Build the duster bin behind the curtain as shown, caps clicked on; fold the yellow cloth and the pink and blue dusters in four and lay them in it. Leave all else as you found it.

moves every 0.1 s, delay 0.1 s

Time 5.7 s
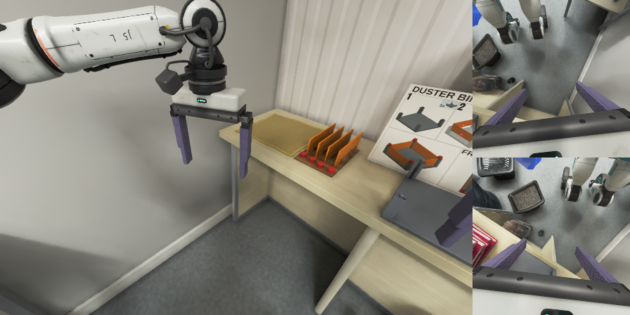C536 R590569297500600500404500527128e625513231 L477567336500600500404500527128e408511306 E516536

E386521
E415516
E447510
hold
hold
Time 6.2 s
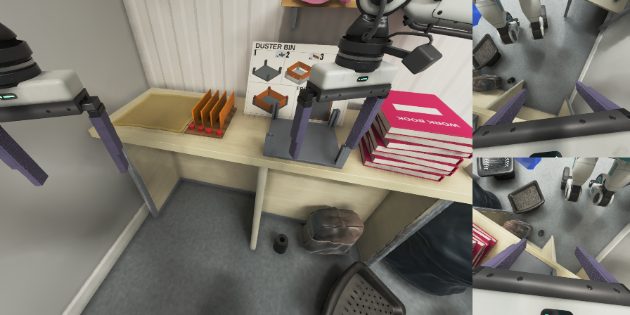C542 R544567334500600500403500476128e607511294 L426565312500600500403500475128e382509252 E486542

hold
hold
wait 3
B505500502
B515500507
B529500513
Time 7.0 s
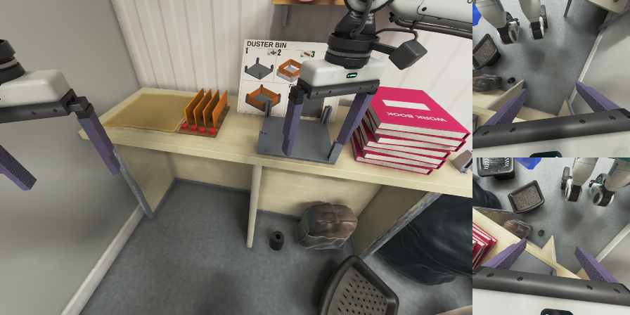C542 R542567335500600500404500474128e606511297 L425565310500600501404500473128e382509250 E485542

B541501518
B550501521
B557501524
B562501527
B563502528
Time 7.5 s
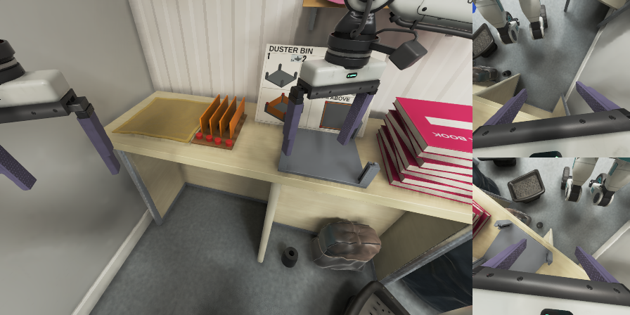C542 R542567335500600500404500474128e606511297 L425565310500600501404500473128e382509250 E485542

R499500500 B562502527
B558502525
R500500500 B551501523
B542501519
R501499499 B531500514
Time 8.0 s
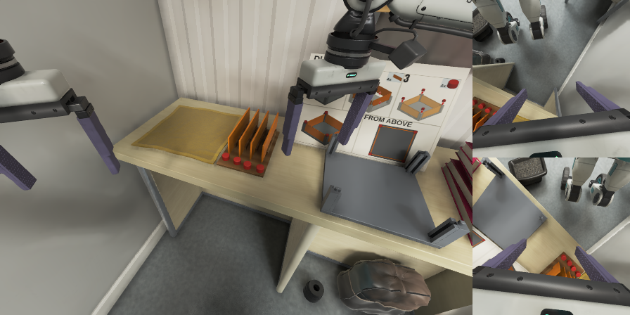C542 R542567335500600500404500474128e606510296 L425565310500600500404500473128e382509249 E485542

B519500508
hold
B503500493
B506500481
B513500469
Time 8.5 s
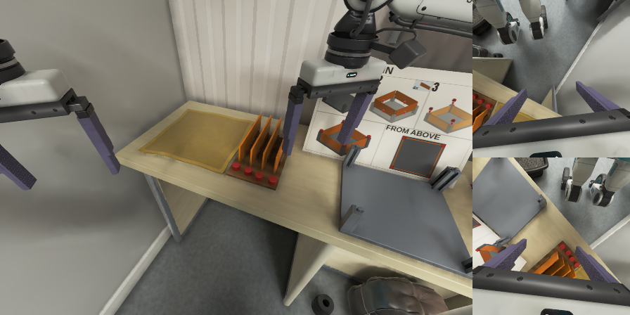C542 R542567335500600500404500474128e606511297 L425565310500600500404500473128e382509250 E485542

R501501501 L501501502 B518499458
B522499448
B525499439
B528498432
B529498427
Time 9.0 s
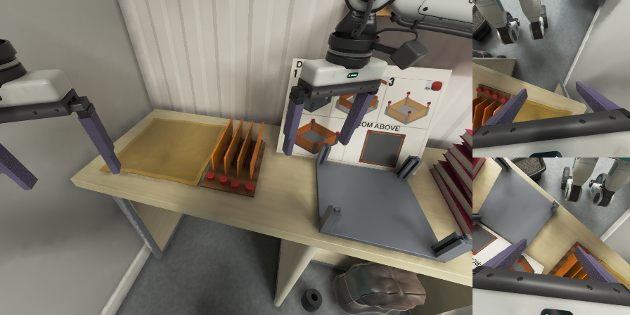C542 R542567335500600500404500474128e606511297 L425565311500600500404500473128e382509250 E485542

R501501500 B530498425
B531498424
B530498426
B528498429
B526498435
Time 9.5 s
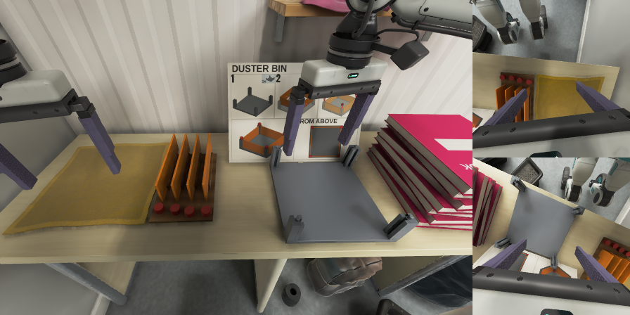C542 R542567335500600500404500474128e606511296 L425565310500600500404500473128e382509250 E485542

B524499442
B520499451
B515499461
B510500473
R499499500 B506500485
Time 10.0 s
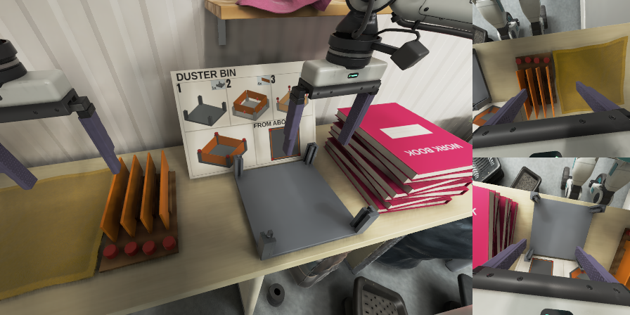C542 R542567335500600500404500474128e606511296 L425565310500600500404500473128e382509250 E485542

R498499500 L498500499
R499500500
hold
hold
hold
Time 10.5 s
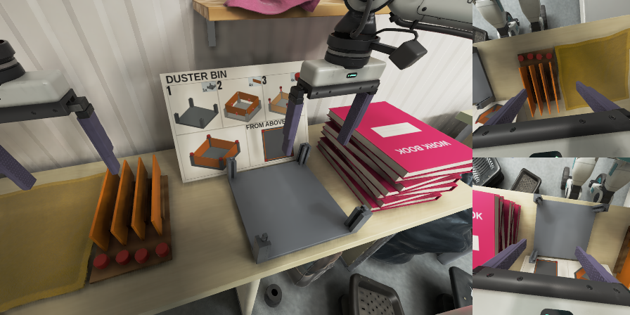C542 R542567335500600500404500474128e606511297 L425565310500600500404500473128e382509250 E485542

R501500500500500500460 L500500500500498500460
R501500499500500500460 L500501500499495499460
R502499498500500500460 L500501500499492498460
R503499498 L500502499499489498500
R504499498 L500502499499486498460
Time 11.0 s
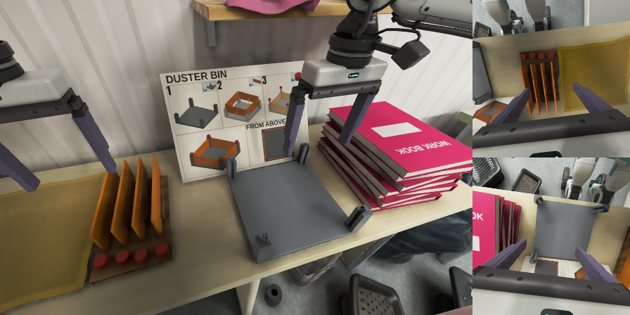C542 R543567334500600500404500474122e606511296 L425566310502600499407501464103e382509249 E485542

R505499498500500500460 L501502500499484498460
R505499497500500500460 L501502500498483497460
R504499497500500500460 L501502500498483497460
R504499498500500500470 L500502500499483497460
R505499498 L500502500499484497472
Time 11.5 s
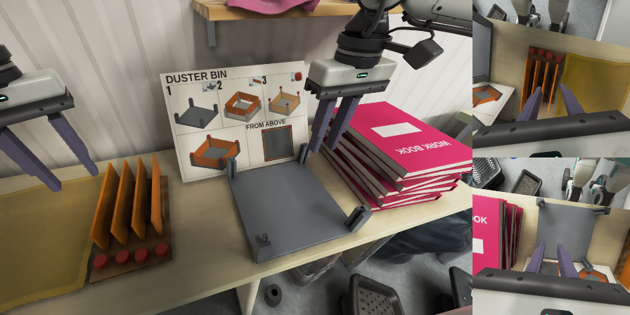C542 R545566333500600500404500474022e609512295 L425567310507600498422504438048e381510249 E485542

R505499497 L501502499498484497500e499498497
R505499497 L501502500498483498500
R505499497 L501502500499483498500
R505498497 L501502500498483497500
R504498497 L500502500498483497500
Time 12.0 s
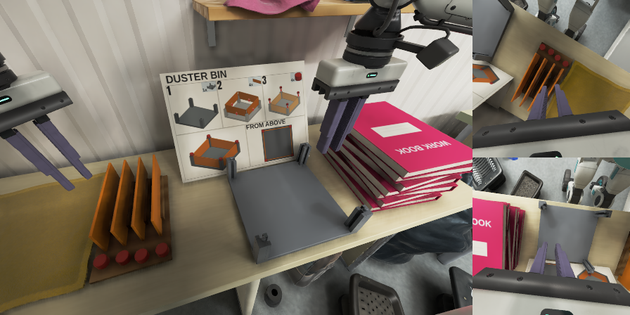C542 R548566331500600500404500474020e611512293 L425568310512599498446505416020e380510247 E485542

R504499498 L500502500499484497500
R505499498 L501502500499484497500
R505499497 L501502500498483497500
R505499497 L500502501498483497500
R505499497500499500500 L500502500499483498500
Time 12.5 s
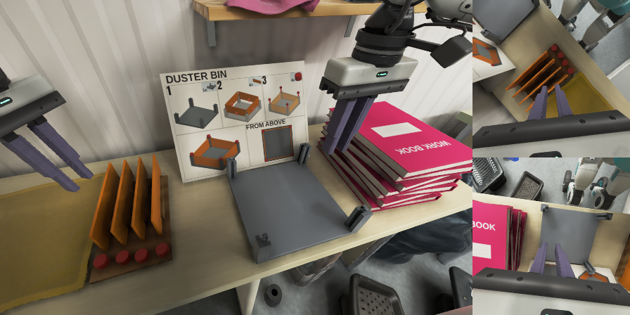C542 R550565330500600500404500474020e613513291 L426569310518598500476505403020e378511245 E485542

R505499497 L500502500499484498500e498498494
R505499497 L501502501498484497500
R504499498 L500502501498483497500
R504499498 L500502501499483497500
R505499497 L500502500499483497500
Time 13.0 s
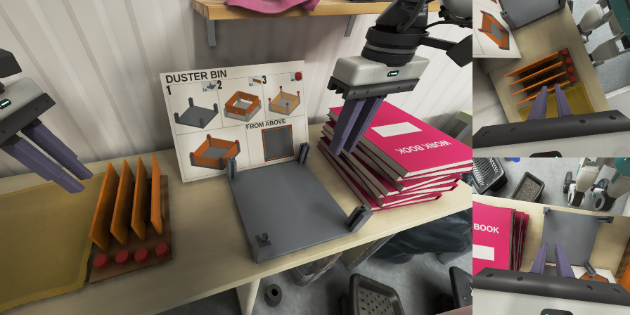C542 R553564329500600500404500473020e615514290 L426570310523597504508502400020e376511242 E485542

R505499497 L500502501499483497500
R505499497 L500503503501484497500
R504499497 L500504504504484497500
R504499498 L499504505505484497500e493501485
R505499498 L499504505506485497500
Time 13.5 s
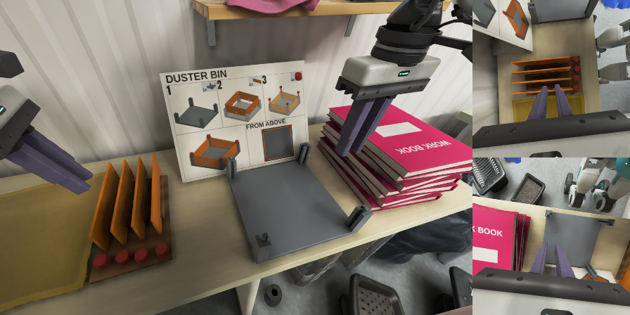C542 R556564327500600500404500473020e617516288 L426572312526596514539503408020e374513237 E485542

R505499497 L499504506506485497500
R505499497 L499504506506484496500
R504499497 L498504506506484496500
R505499497 L498505506506485497500
R505499497 L498505506506485497500
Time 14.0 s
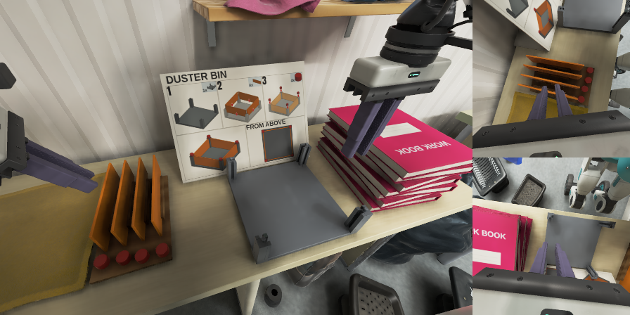C542 R558564326500600500404500473020e619517286 L425574315525591533564510424020e370516229 E485542

R505499498 L498504505506484497500
R504498498 L497504505506484497500
R504499497 L497504506506484497500
R505499497 L497504506506484497500
R505499498 L497504505506484497500e499499494
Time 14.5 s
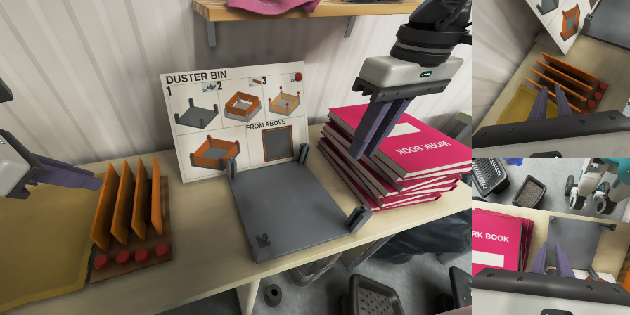C542 R561563324500600500404500473020e620518284 L424577318517585549584513448020e368518224 E485542

R505499498 L497504505506484497500
R505499497 L497503505506484497500
R505499497 L497504505506484496500
R504499497 L496505504506484496500
R504499497 L496505504506485497500
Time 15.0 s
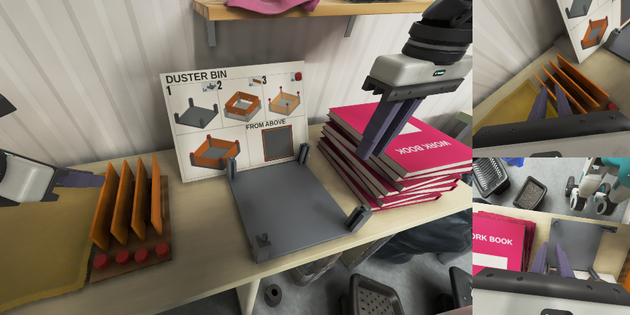C542 R563562323500600500404500473020e622519282 L422579321506578562597511477020e368519223 E485542

R505499497 L497504505506485497500
R505499498 L497503505506484497500
R505499498500499500500 L496503504506484497500
R505499497 L496504503507484496500
R504499497 L496504503507484496500e506498517
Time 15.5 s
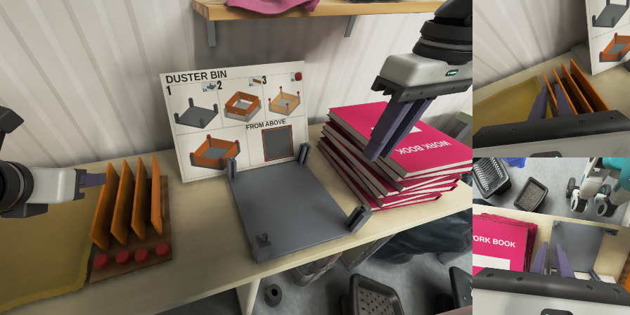C542 R566562321500600500404500472020e623521281 L420581323490570571600507507020e369520228 E485542

R504499498 L497503503505486497500e506497518
R504499498 L497502503504489498500
L498502502503492498500
R501499499 L498502501502494499500
hold
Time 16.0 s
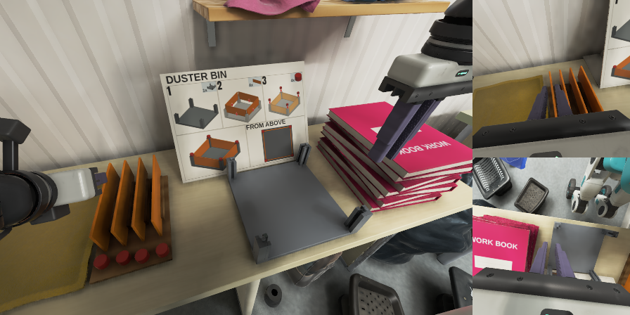C542 R568561320500600500404500472020e625522279 L419582324478565573596500528020e371521236 E485542

L500500500501499500500
hold
hold
L500501500
L500503500
L499505501
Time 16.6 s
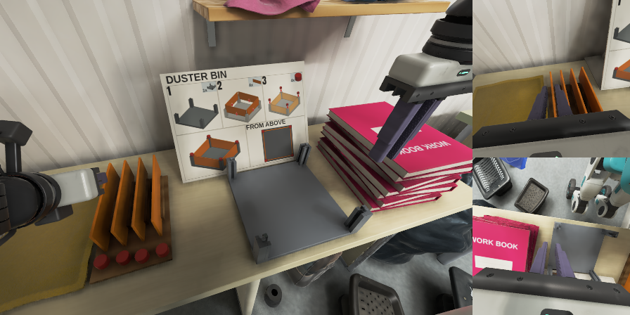C542 R568561320500600500404500472020e625522279 L418583324477564573595500530020e372521237 E485542

L499506501
L500506500
L500506500
L500506501
L500505501
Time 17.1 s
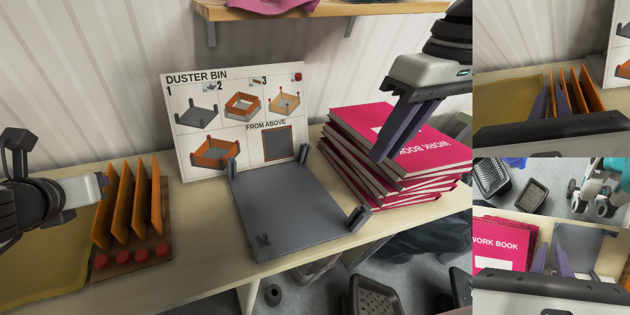C542 R568561320500600500404500472020e625522279 L418586325477564573595500530020e372522238 E485542

L500505500
L500506500
L500506501
L500505501
L500505500499500500500
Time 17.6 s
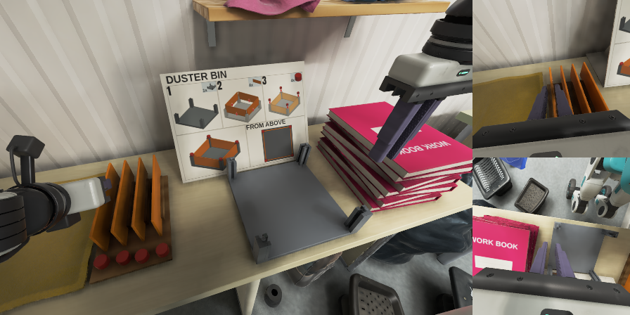C542 R568561320500600500404500472020e625522279 L418589325477564573595500530020e372524239 E485542

L500506500
L500506501e501499502
L500506501
L500505501
L500505500
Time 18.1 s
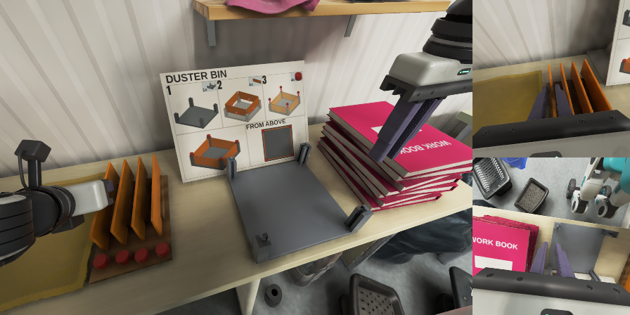C542 R568561320500600500404500472020e624522279 L418591325477565573595500530020e372524240 E485542

L499506500
L499506500
L500505501
L500505501
L500506500
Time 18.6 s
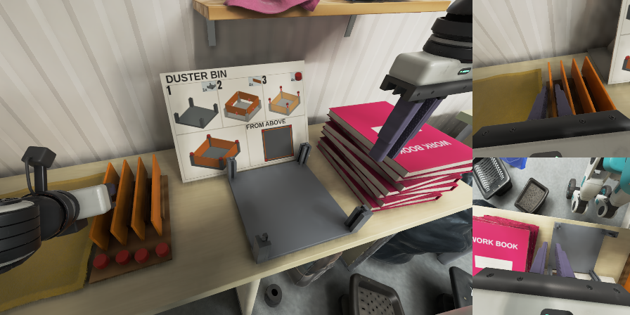C542 R568561320500600500404500472020e624522279 L418594326477565573595500530020e372526241 E485542

L500506500
L500506501
L500506501
L500505500
hold
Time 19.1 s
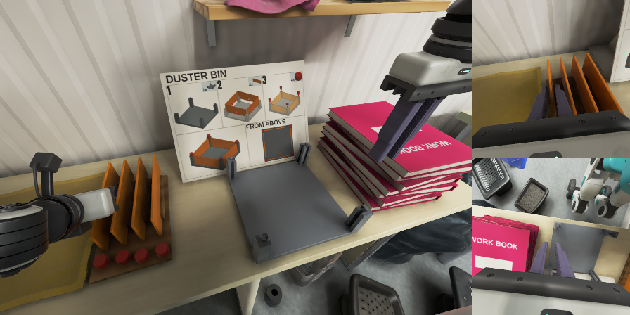C542 R568561320500600500404500472020e624522279 L418598326477565573595500530020e372528242 E485542

hold
hold
L500499500500500500480
hold
hold
hold
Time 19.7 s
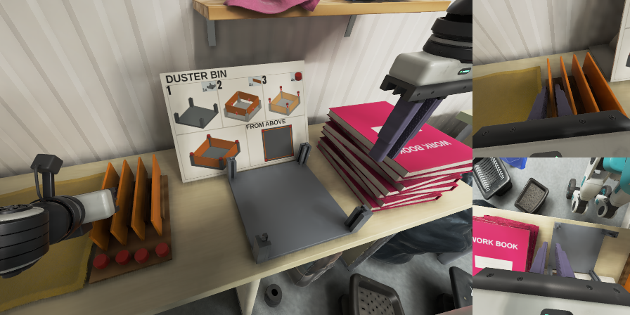C542 R568561320500600500404500472020e624522279 L418598326477565573595500530020e372528242 E485542

hold
hold
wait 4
L500493500
L500485500e500490497
L500476500e499486494
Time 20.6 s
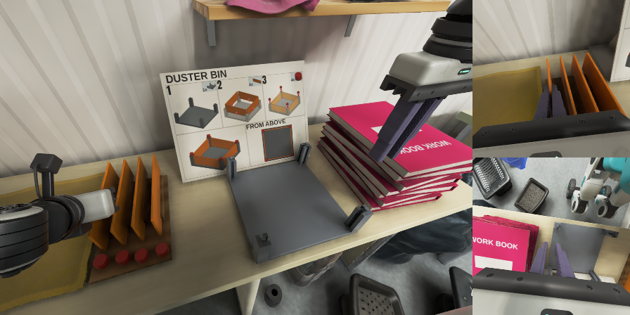C542 R568561320500600500404500472020e624522279 L418597326477565573595500530006e372527242 E485542

L500469500e499483491
L502460500501501500500e499482488
L506457500501503500500e498481486
L515469499500509500500
L524484499500515500500
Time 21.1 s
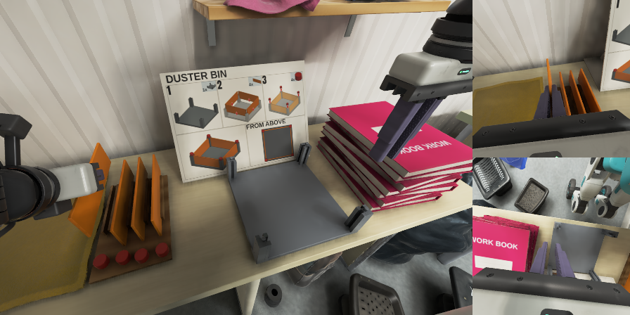C542 R568561320500600500404500472020e624522279 L419579326479564574596500528006e372519237 E485542

L528494498500517500500
L529497497500517500500
L529497497501518499500
L529498497501518499500e498500493
R500500500 L530499499500518500500
